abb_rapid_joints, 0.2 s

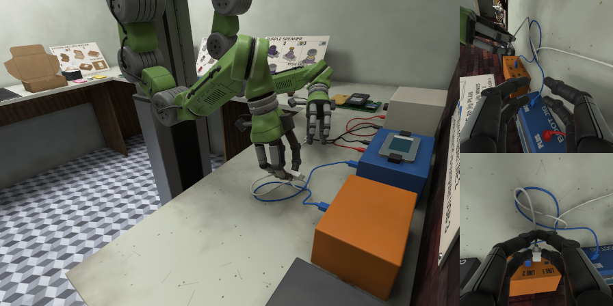R joints 3 -15 54 85 135 136 39, 515 -197 932, 29 9 -95, 0 100 9, 0, tips 18 -4 146, 18 5 146, -18 13 146, -18 -12 146. L joints 2 -20 40 87 83 -96 -33, 511 10 933, 36 -79 -50, -22 45 -87, 22, tips 19 19 147, 18 -19 147, -18 -19 147, -18 19 146. Torso joints 720. Base. Camera 726 -621 1244, -57 66 -48, 78 63 -7
T_ROB_R: MoveAbsJ [3.3,-15.4,53.6,85.2,135.1,136.0,38.8], vmax, fine, tool0;
T_ROB_R: g_MoveTo 0.0;
T_ROB_R: Set_thumb [17.7,-4.2,146.2];
T_ROB_R: Set_index [18.4,5.2,146.3];
T_ROB_R: Set_middle [-18.4,12.8,145.6];
T_ROB_R: Set_ring [-18.4,-12.3,145.6];
T_ROB_L: MoveAbsJ [1.6,-19.6,40.2,86.8,82.9,-95.5,-33.4], vmax, fine, tool0;
T_ROB_L: g_MoveTo 22.0;
T_ROB_L: Set_thumb [18.6,18.9,146.6];
T_ROB_L: Set_index [18.4,-19.1,146.5];
T_ROB_L: Set_middle [-18.4,-18.9,147.0];
T_ROB_L: Set_ring [-18.4,18.6,146.3];
Set_torso [719.8];
Set_base [0.0,0.0,0.0];

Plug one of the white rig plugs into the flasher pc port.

T_ROB_R: MoveAbsJ [9.8,-9.3,49.9,79.9,137.5,130.8,34.8], vmax, fine, tool0;
T_ROB_R: Set_thumb [18.3,26.3,125.3];
T_ROB_R: Set_index [18.4,-34.5,115.1];
T_ROB_R: Set_middle [-18.4,-27.7,118.2];
T_ROB_R: Set_ring [-18.4,27.9,118.2];
T_ROB_L: MoveAbsJ [-4.5,-28.8,47.5,95.9,60.2,-95.0,-10.9], vmax, fine, tool0;
T_ROB_L: g_MoveTo 22.1;
T_ROB_L: Set_thumb [18.6,19.4,146.5];
T_ROB_L: Set_index [18.4,-19.2,146.9];
T_ROB_L: Set_middle [-18.4,-18.8,147.0];
T_ROB_L: Set_ring [-18.4,18.4,146.3];
Set_base [0.1,0.0,0.0];
